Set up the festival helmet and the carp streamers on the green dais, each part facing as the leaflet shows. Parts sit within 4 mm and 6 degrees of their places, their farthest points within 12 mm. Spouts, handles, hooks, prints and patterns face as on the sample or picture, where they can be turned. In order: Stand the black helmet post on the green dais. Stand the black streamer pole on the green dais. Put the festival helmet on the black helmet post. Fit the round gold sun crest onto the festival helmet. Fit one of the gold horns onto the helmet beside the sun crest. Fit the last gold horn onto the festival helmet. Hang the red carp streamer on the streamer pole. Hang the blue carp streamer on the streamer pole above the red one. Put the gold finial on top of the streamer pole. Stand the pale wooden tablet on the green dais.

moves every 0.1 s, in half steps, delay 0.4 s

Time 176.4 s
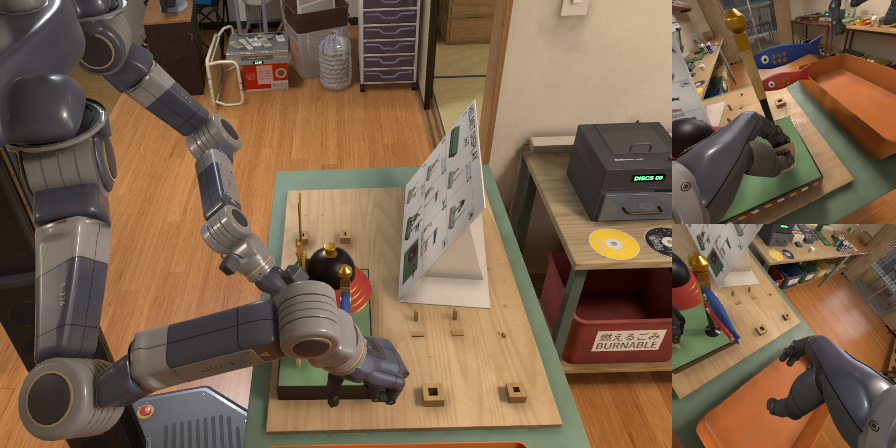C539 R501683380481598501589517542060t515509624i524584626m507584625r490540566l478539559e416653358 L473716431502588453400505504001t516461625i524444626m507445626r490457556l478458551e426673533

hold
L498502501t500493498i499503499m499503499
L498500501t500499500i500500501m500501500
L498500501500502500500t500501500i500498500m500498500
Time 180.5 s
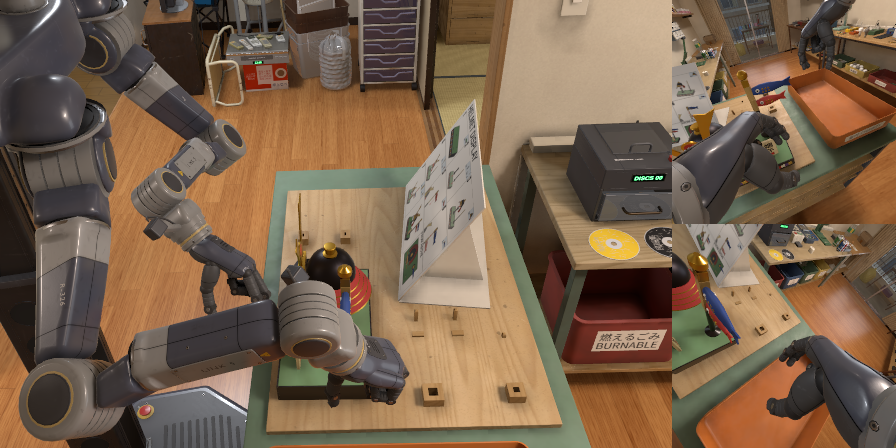C539 R501683380481598501589517542060t515509624i524584626m507584625r490540566l478539559e416653358 L450691424502588453400504504049t515485625i524421625m507421625r490460566l479461559e430671524

done
